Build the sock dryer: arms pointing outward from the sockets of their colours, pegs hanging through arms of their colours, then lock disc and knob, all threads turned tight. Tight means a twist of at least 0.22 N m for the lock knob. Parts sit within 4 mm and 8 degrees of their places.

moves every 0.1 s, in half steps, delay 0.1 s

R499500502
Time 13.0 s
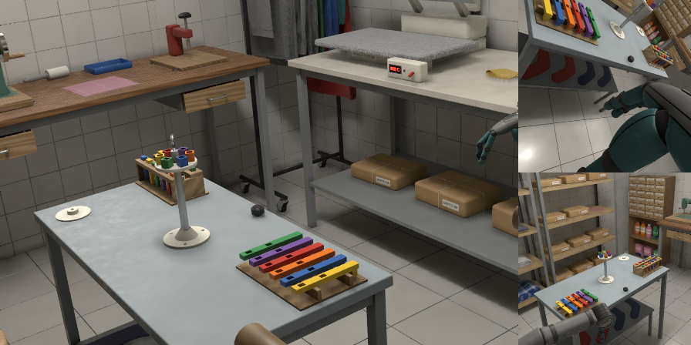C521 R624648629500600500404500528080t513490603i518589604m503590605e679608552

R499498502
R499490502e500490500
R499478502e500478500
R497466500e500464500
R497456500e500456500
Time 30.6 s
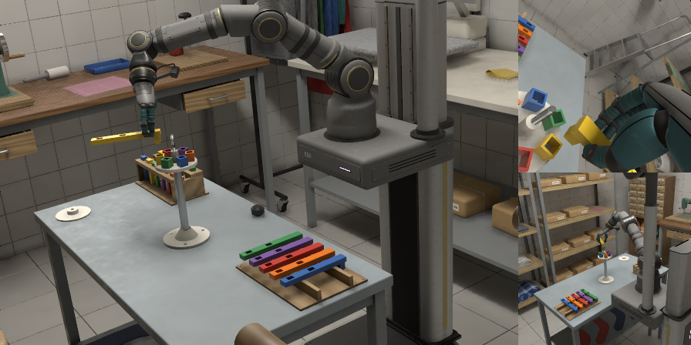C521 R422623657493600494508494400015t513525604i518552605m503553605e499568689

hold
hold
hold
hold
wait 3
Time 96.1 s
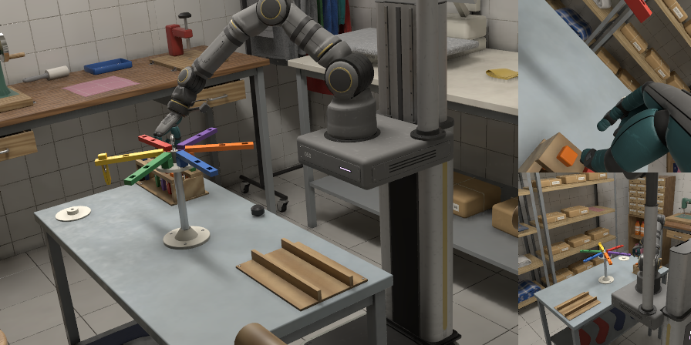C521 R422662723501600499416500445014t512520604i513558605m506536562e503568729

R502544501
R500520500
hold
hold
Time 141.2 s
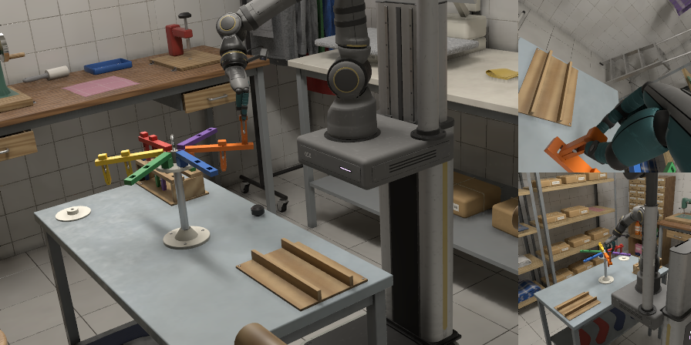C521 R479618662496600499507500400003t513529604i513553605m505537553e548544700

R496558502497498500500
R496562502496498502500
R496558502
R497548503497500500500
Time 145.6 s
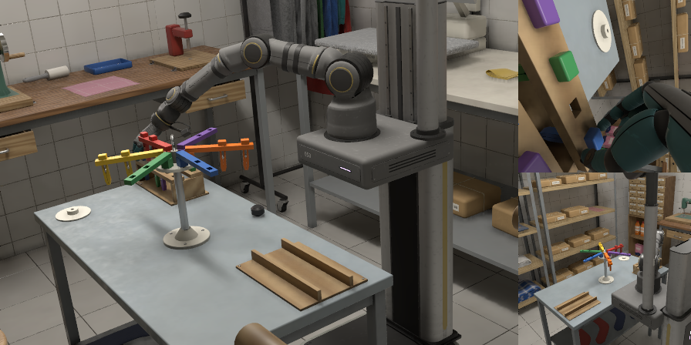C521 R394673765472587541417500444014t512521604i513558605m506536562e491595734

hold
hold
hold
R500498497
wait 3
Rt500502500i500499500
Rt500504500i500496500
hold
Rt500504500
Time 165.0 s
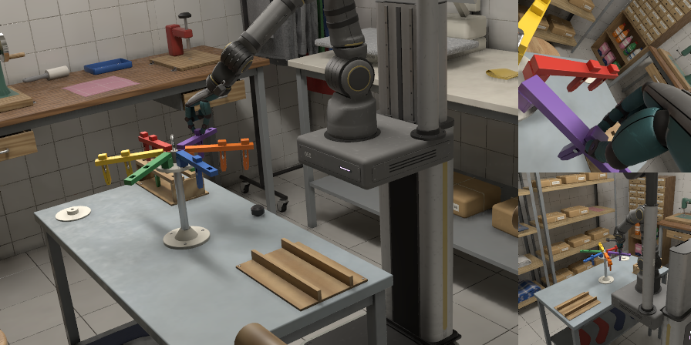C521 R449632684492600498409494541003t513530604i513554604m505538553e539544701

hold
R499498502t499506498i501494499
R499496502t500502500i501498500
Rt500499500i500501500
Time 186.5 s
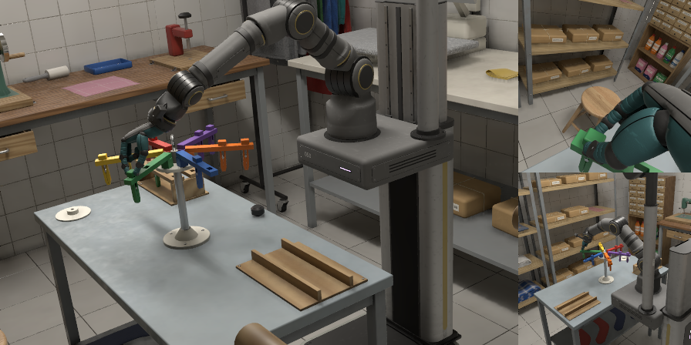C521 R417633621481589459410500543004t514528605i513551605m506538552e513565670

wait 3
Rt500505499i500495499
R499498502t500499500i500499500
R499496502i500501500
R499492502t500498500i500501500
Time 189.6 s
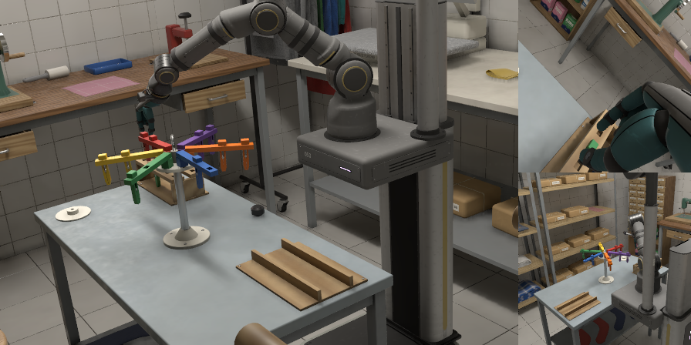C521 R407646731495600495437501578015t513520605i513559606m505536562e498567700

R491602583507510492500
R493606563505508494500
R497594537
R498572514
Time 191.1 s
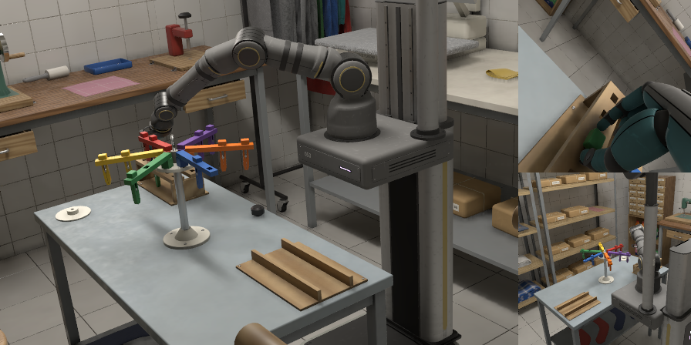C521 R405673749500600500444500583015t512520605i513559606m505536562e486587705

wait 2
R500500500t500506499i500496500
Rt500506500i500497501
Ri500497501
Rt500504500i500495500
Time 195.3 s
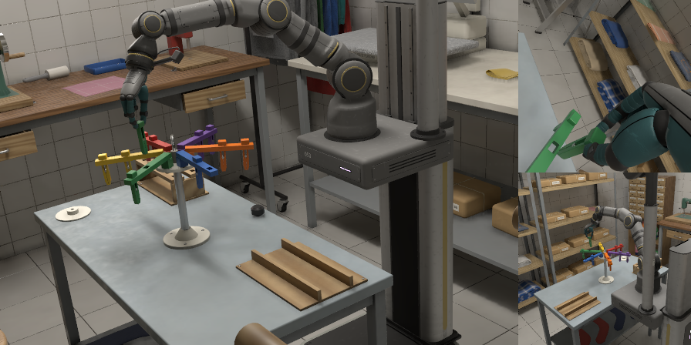C521 R422610633502600505453505412007t512526605i513554606m505538553e499567694

hold
R499500502
R499500502
hold
hold
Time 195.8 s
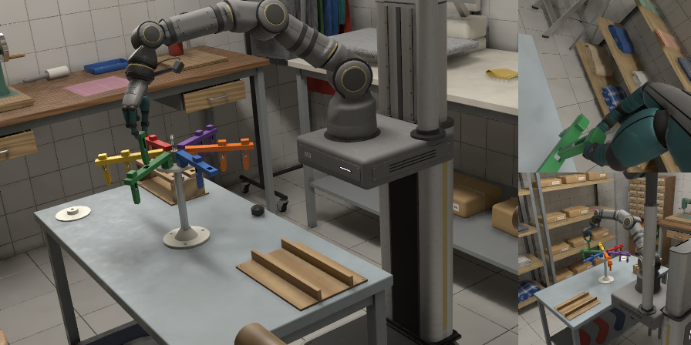C521 R422614632502600504456505410007t512526605i513554606m505538553e498568694

hold
Rt503511497i502489497
R500498503
hold
Rt501512496
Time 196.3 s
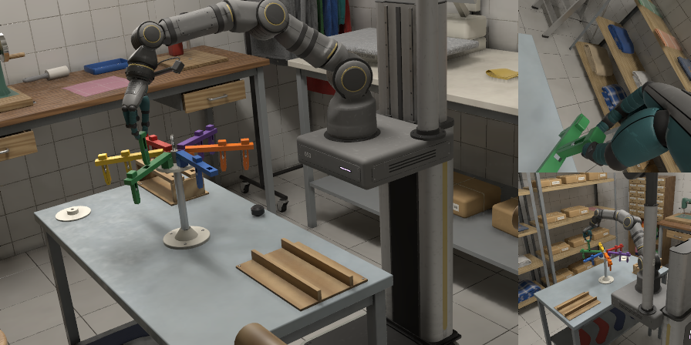C521 R422614632502600504456505410007t514526605i513554606m505538553e498568694

R499500502
hold
hold
R496502499502496501500
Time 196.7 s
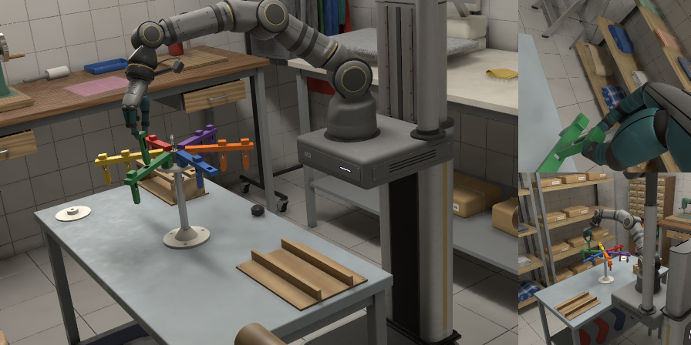C521 R422614632502600504456505410007t514527604i513554606m505538553e498568694

R493506499
R493508499500496500500
R496510502t499511497
R499512502499498502500
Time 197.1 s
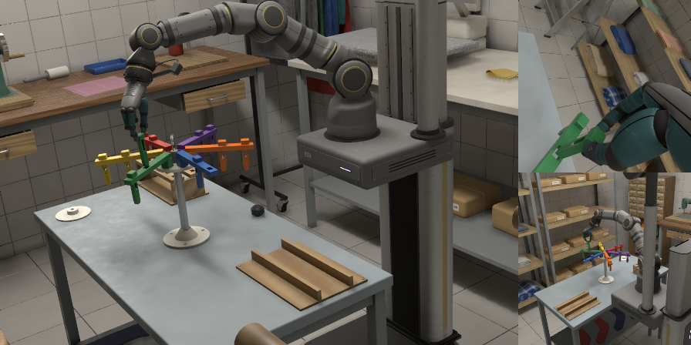C521 R421615632502600505458505409007t514527604i513554606m505538553e497569693

R499516502
hold
hold
R500500500
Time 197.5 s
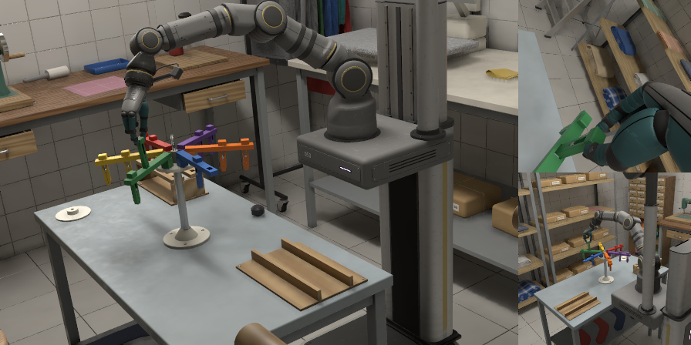C521 R421618632501600504459505409007t513526605i513554606m505538553e497569694

hold
hold
hold
R502518501500498500500
R503538503500496500500
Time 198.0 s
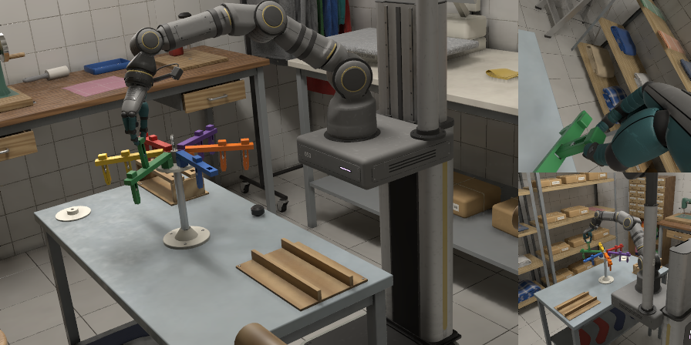C521 R421618632501600504459505409007t513526605i513554606m505538553e497569694

R505558504500494500500
R503564503500494500500
R502560504500494500500t502511496
R502548504
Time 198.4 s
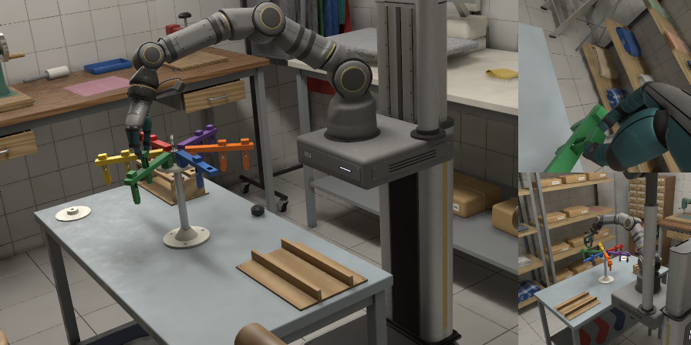C521 R422627632501600505462505408007t513526605i513554606m505538553e496570695

R502528501
R500512500
hold
hold
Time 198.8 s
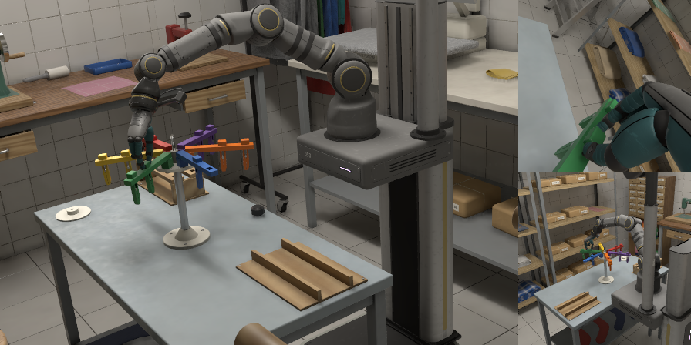C521 R422632632501600504463505407007t514526604i513554606m505538553e495571696

Rt500508498i501491497
R500498500t500503499i500497499
R500496500t500499500i500501500
R500492500t500499500i500502500
R500472503t500498500i500502500
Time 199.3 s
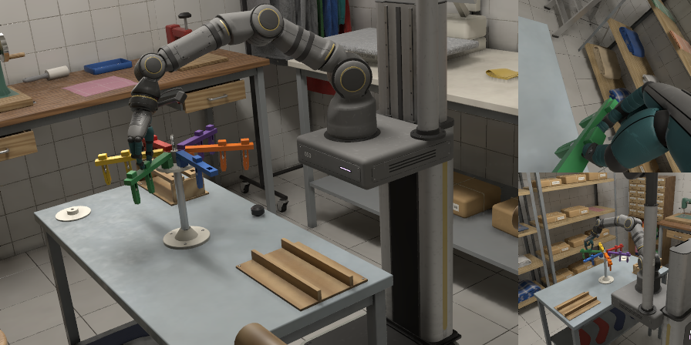C521 R422632632501600505463505407008t514525604i513555606m505538553e495571696

R501450511t500498500i500502500
R497434543499504502500t500496500i500503500
R497434580499510502500t500497500m500499503
R495454615499514502500m500499506
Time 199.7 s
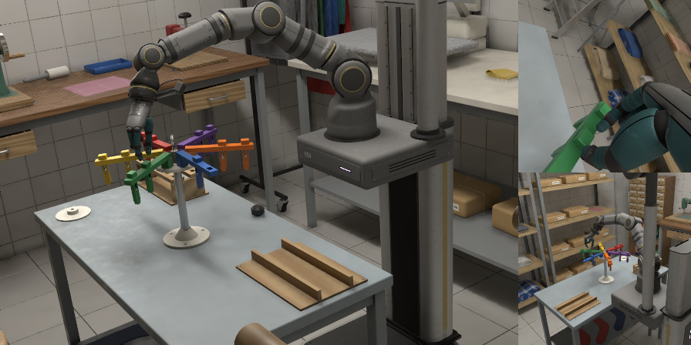C521 R422625634501600504462504407012t514523604i513557606m505538553e496569697

R497474631500516500500t499499500m500499506
R495492636500516500500m500500505
R495496639498516499500m500500504
R495500639498518499500t500499500i500499500m500500502
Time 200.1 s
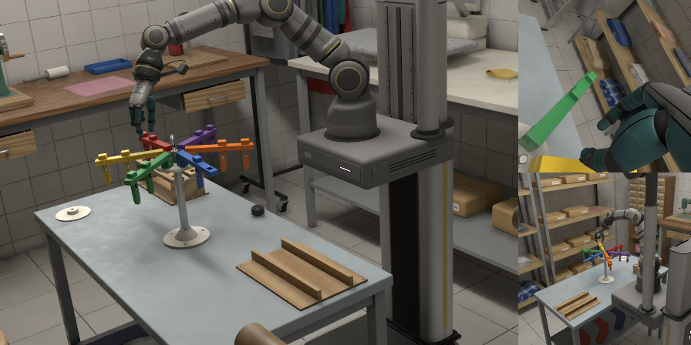C521 R421619656500600504454503411014t513521604i513559606m505536559e503562707

R495500639498518499500m500500502
R495506639500518500500
R493510638500516500500
R495518636500518500500
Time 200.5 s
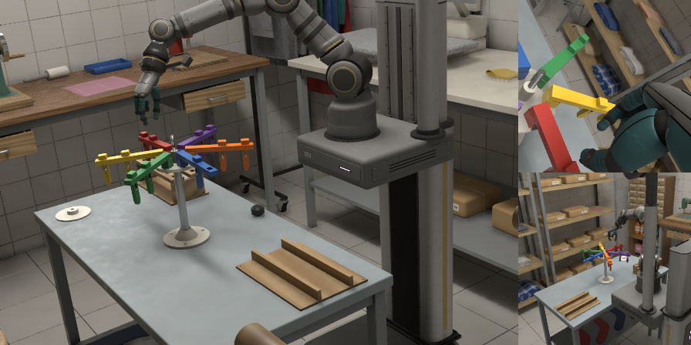C521 R420619680501600502445502417015t513520604i513559606m505536562e508559716

R496526635500518500500
R496538632500518500500e506516551
R494548631500518500500
R494558625500518500500
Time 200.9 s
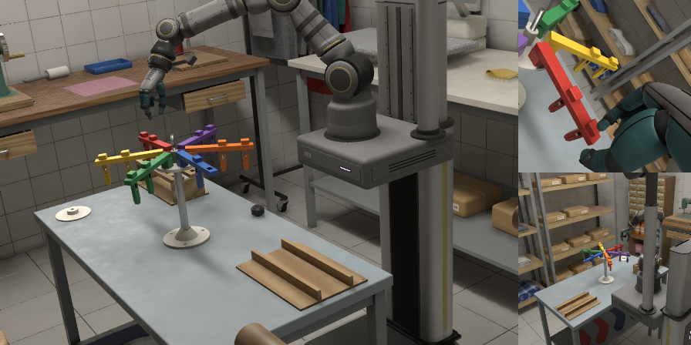C521 R420624704501600502436502423015t513520604i513559606m505536562e510560724

R495564621497518500500
R496574616499518502500
R496580614499518502500
R497584609500518500500
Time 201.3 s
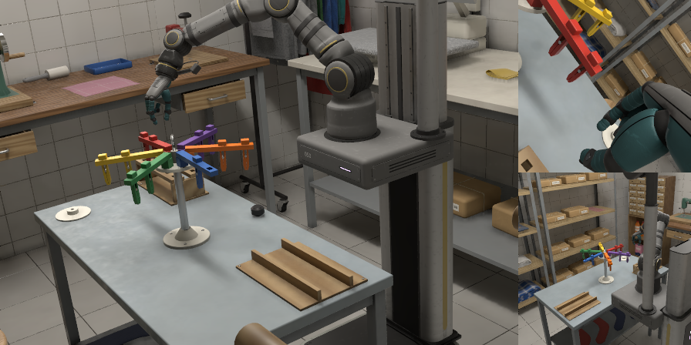C521 R419635726501600500428501431015t513520604i513559606m505536562e509565733

R497586606500516500500
R497590601500516500500
R496596595500516500500
R496602577502514501500
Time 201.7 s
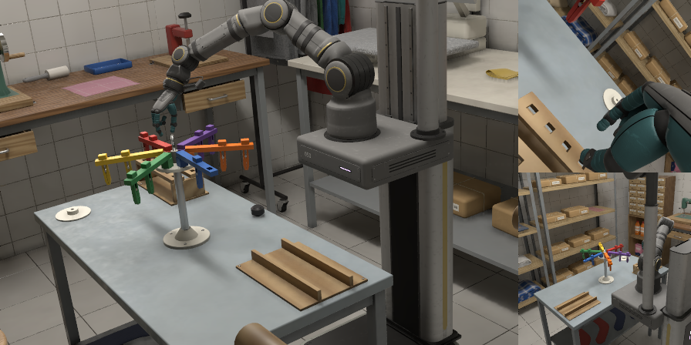C521 R418650745501600500421500438015t513520604i513559606m505536562e506575741

R497604558502510501500
R498592533
R498572514
R499540502
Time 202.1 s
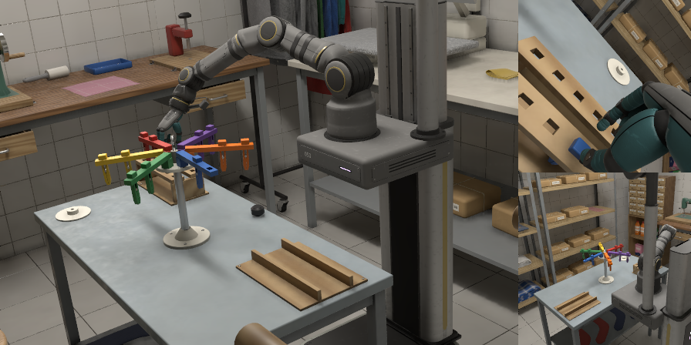C521 R418668757500600500417500444015t513520604i513559606m505536562e503588747

R501518498
hold
hold
hold
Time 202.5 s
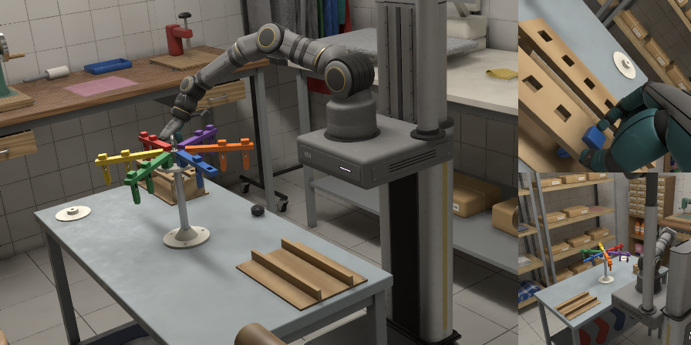C521 R418673757500600500417500444015t513520604i513559606m505536562e502591747

hold
hold
R500498497i500500499
hold
hold
R500500497
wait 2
Rt500502500i500499500
Rt500504500i500497500
Rt500504500
Rt500504500i500502500
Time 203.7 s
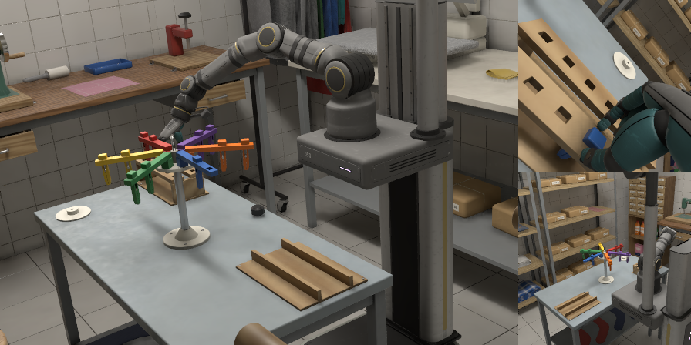C521 R418673757500600500417500444013t513522604i513558605m505536562e502591747

Rt500504500
Rt500504500
Rt500504500
Rt500504500i500502500
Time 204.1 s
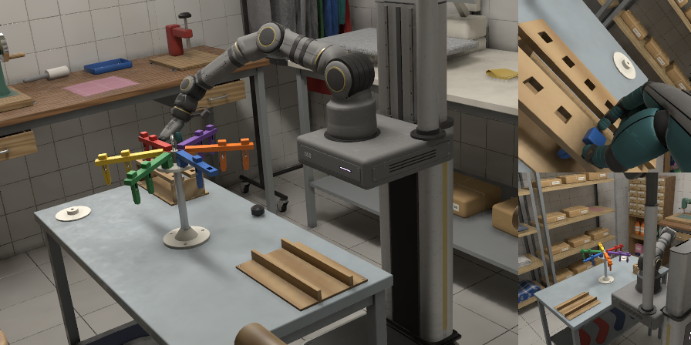C521 R418673757500600500417500444010t513525604i513560605m505536562e502591747

Rt500504500
Rt500501499i500499500
Rt500505498i500495499m500500499
Rt501509497i501491499m500500497
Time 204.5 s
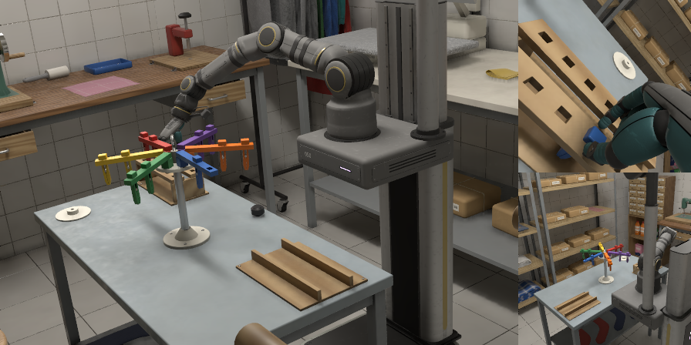C521 R418673757500600500417500444009t513527605i513561605m505536562e502591747

Rt501510497i501491498
Rm500500497
Rt500509497i500495499m500500497
hold
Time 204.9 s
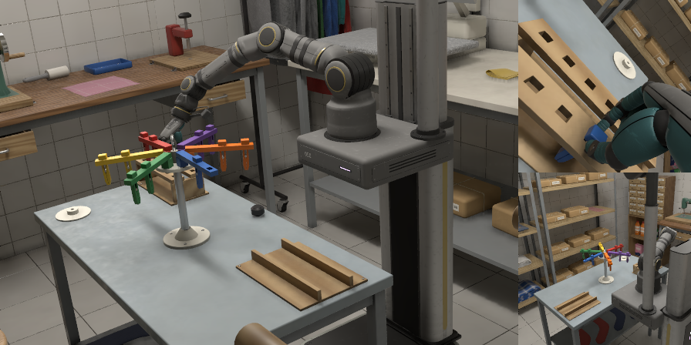C521 R418673757500600500417500444003t513530604i514554604m505536559e502591747

R497494497m500500497
R497472497
R497442497m500500497
R497406497
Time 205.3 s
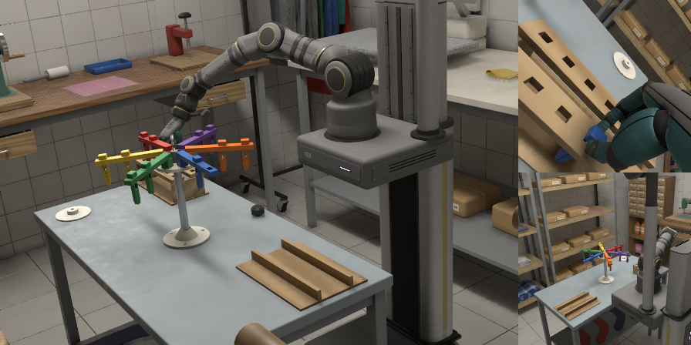C521 R418671757500600500417500444003t513530603i513555604m505536556e503589747

R500382497t501509498i501493499
R502368491t501508498i501493498m500501499
R506368481i501492498m500501499
R514380451t501508498i501491498
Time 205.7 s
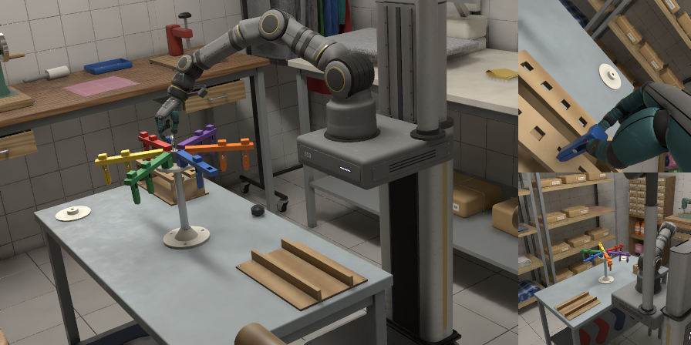C521 R418654757500600500417500444002t513531604i513556605m505537554e505580745

R523398422
R533418396500500500500
R537434386t501510497
R538444379500500500500
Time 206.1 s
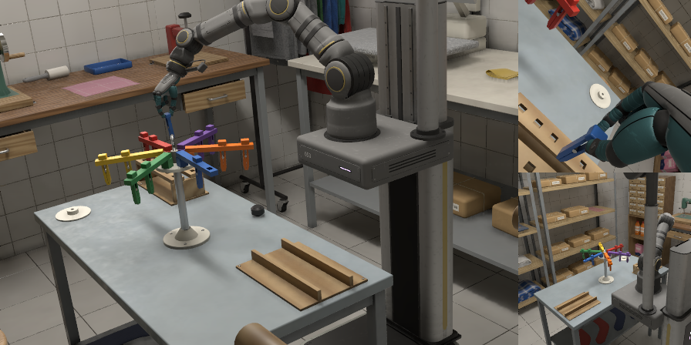C521 R421634745500600500417500444003t513531604i513555605m505537553e512566737

R537448376
R539448374
R537448376500500500500
R538448379502500501500
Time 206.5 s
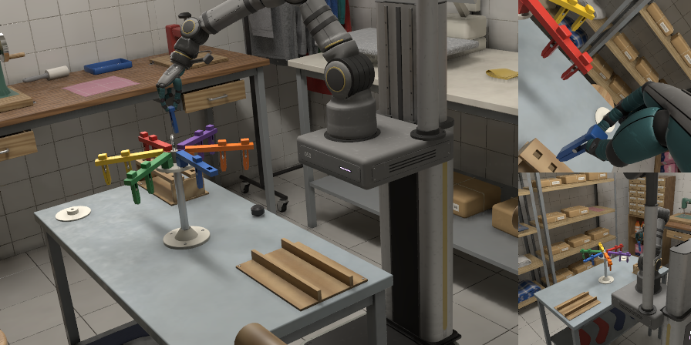C521 R428625724499600501417500444002t513531604i513555605m505537553e521554726

R537448376
R537450376i502490497
R539450374
R537456376
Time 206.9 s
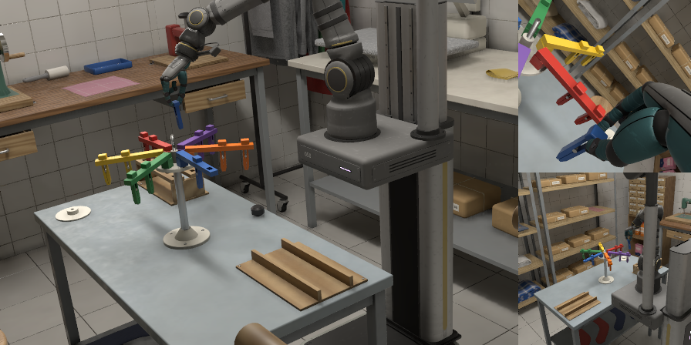C521 R435616702498600502417500444002t513531604i513555605m505537553e530547713

R539460374501500498500
R538466371
R538470371502500501500
R540476370
